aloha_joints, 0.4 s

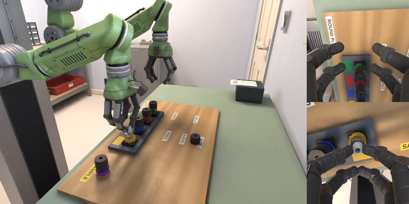R joints -18 -22 89 43 125 141 -113, 466 -71 87, 0 0 -100, -23 -97 0, 10, tips 18 -13 146, 18 14 146, -18 6 143, -18 -6 144. L joints 2 -20 92 45 72 -161 -115, 483 216 142, 0 0 -100, 100 -7 0, 41, tips 19 28 146, 18 -29 147, -18 -28 147, -18 28 147. Torso joints 725. Base. Camera 729 -501 374, -33 85 -40, 94 35 -2
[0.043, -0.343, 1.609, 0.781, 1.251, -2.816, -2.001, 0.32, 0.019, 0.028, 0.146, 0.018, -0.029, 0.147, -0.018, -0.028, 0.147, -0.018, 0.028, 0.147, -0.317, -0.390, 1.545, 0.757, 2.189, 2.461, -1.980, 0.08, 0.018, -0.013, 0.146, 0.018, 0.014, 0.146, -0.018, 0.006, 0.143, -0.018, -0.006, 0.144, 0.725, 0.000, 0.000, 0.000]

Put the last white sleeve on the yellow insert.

[0.043, -0.343, 1.609, 0.781, 1.251, -2.816, -2.001, 0.33, 0.019, 0.029, 0.147, 0.018, -0.029, 0.147, -0.018, -0.027, 0.147, -0.018, 0.028, 0.146, -0.317, -0.391, 1.516, 0.777, 2.208, 2.434, -1.960, 0.00, 0.018, -0.005, 0.143, 0.018, 0.001, 0.141, -0.018, 0.001, 0.141, -0.018, -0.002, 0.142, 0.725, 0.000, 0.000, 0.000]
